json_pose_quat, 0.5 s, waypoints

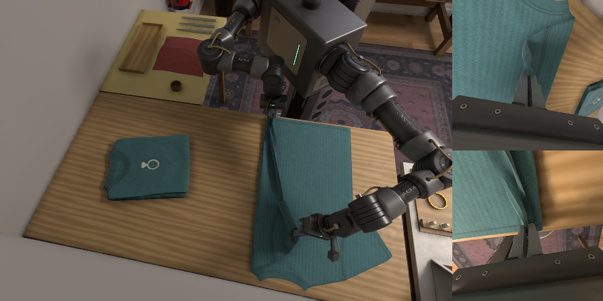R 205 105 47, -10 9 -99, 77 -62 -13, 5. L 424 585 86, 41 -22 -89, 70 -55 45, 4. Base. Camera 692 607 1016, -20 -41 -89, -88 48 -3
{"right": {"position": [0.205, 0.105, 0.047], "rotation": [0.061, -0.901, -0.429, 0.027], "gripper": 0.005}, "left": {"position": [0.424, 0.585, 0.086], "rotation": [0.193, 0.869, 0.435, 0.137], "gripper": 0.004}, "base": [0.000, 0.000, 0.000]}

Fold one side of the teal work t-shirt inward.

{"right": {"position": [0.202, 0.108, 0.030], "rotation": [0.067, -0.900, -0.429, 0.029], "gripper": 0.006}, "left": {"position": [0.411, 0.595, 0.035], "rotation": [0.214, 0.863, 0.432, 0.148], "gripper": 0.000}}
